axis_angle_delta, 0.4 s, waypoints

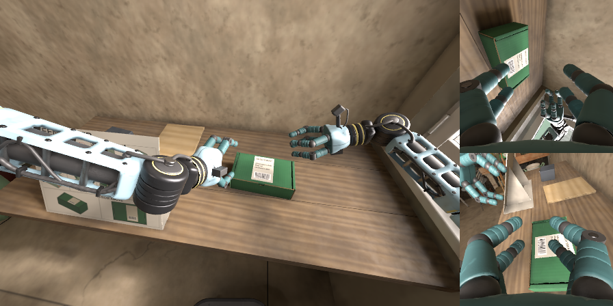R 511 -195 222, 13 93 -34, 95 -21 -21, 34, tips 19 -26 131, 19 25 132, -19 25 131, -19 -25 131. L 444 10 229, 73 -42 -53, 55 -10 83, 69, tips 18 43 131, 19 -43 131, -19 -42 131, -19 42 131. Base. Head 0 45. Camera 135 -1 562, 70 0 -71, 0 -100 0

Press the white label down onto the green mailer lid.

done
